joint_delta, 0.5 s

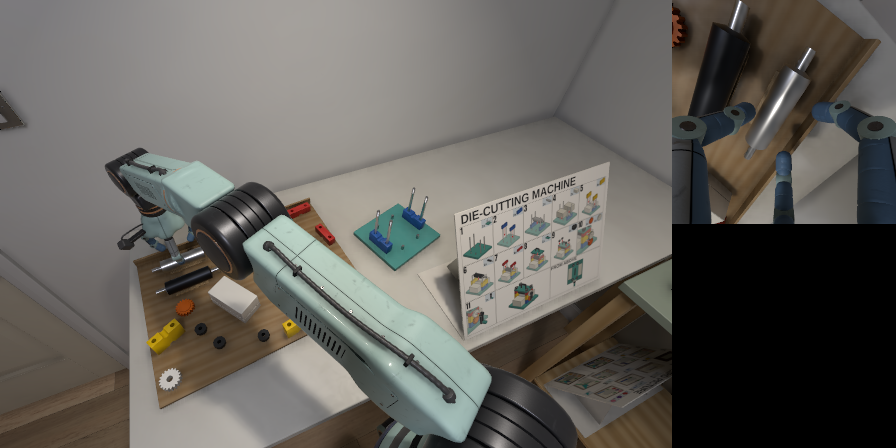R joints -12 66 35 -2 68 24, 683 149 64, 6 1 -100, 98 -19 6, 63, tips 0 -40 146, 34 19 146, -34 20 146. Torso joints 273. Base. Head -39 48. Camera 34 160 722, 52 -42 -74, -63 -78 0

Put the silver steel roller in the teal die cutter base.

R502530503499460500500t500500500i500500500m500500500 B500500500 E501500
